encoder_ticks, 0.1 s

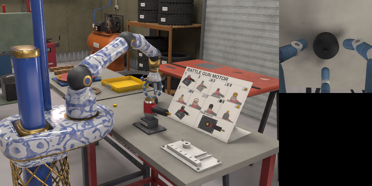R joints -17 60 12 58 -11 63 -38, 624 233 55, -1 0 -100, 42 91 0, 73, tips 0 -45 146, 38 22 146, -39 22 146. Torso joints 587. Base. Camera -423 -1263 637, 51 81 -30, 85 -53 0
1857,2734,2179,2707,1927,2767,1618,73,0,-45,146,38,22,146,-39,22,146,587,0,0,2048

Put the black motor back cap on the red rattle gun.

1857,2736,2178,2710,1927,2761,1620,67,0,-40,146,34,20,146,-35,20,146,587,0,0,2048
